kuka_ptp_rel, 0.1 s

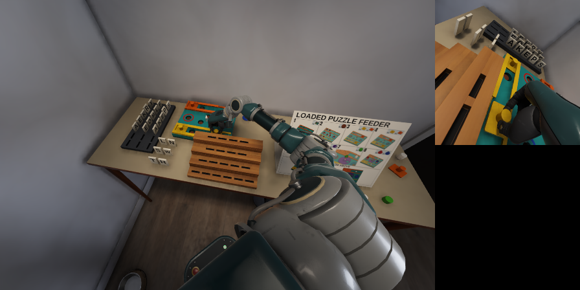R joints 20 51 -20 82 74 -58 -36, 554 -340 70, 1 0 -100, 81 58 1, 7, tips 16 31 124, 16 61 126, 7 45 63, -10 43 56, -22 42 50. Torso joints 760. Base. Head -34 54. Camera 113 -46 691, 48 -33 -82, -57 -82 0

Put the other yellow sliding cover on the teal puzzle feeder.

PTP_REL {A1 0.00, A2 -0.15, A3 -0.13, A4 -0.22, A5 -0.03, A6 0.04, A7 -0.28}
GRIP(0.0)
